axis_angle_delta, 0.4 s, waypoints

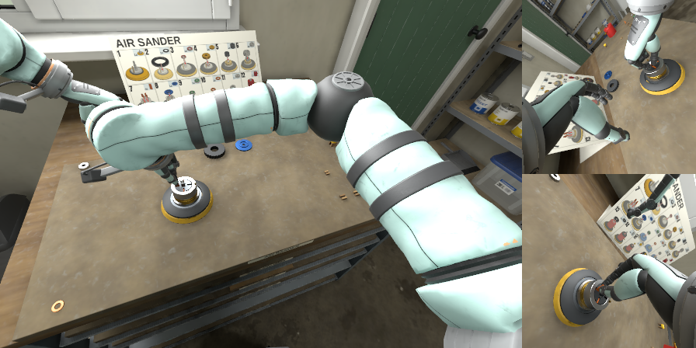R 539 9 103, -12 -15 -98, 98 -15 -9, 0, tips 13 35 104, 14 46 105, 5 38 53. L 649 102 166, 0 0 -100, -17 99 0, 62, tips 12 -2 105, 20 -76 105, 5 -77 106. Base. Head -21 36. Camera 195 -31 478, 60 -29 -74, -35 -93 8

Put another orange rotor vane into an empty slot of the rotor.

right position: -0.1 -0.2 -0.2; rotation: 0.64 -0.77 0.00 7.6; thumb: 0.2 0.9 -0.4; index: 0.1 -0.8 -0.3; middle: 0.0 0.0 0.0
left position: 0.0 -0.1 0.0; rotation: 0.97 0.22 0.05 0.1; gripper: 6.2; thumb: 0.0 0.0 0.0; index: 0.0 0.0 0.0; middle: 0.0 0.0 0.0
base: 0.0 0.1 0.1
head: 0.3 0.0
